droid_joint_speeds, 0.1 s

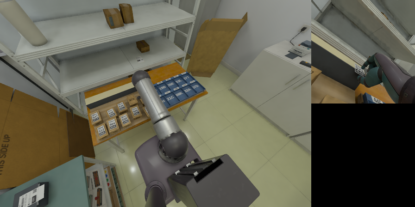R joints 2 78 -16 84 -8 -66 18, 731 -94 844, 71 0 -71, 71 1 71, 13, tips 15 28 125, 15 68 125, 6 44 74, -10 40 66, -21 39 60. Torso joints 746. Base. Camera 6 120 1619, 49 -26 -83, -47 -88 0

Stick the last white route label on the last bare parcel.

[0.01, 0.01, 0.00, -0.01, 0.00, 0.00, 0.00, 0.90, 0.000, 0.000, 0.000, 0.000, -0.009, 0.000, 0.000, 0.000, 0.000, 0.000, 0.000, 0.000, 0.000, 0.000, 0.000, 0.000, 0.000, 0.000, 0.00]
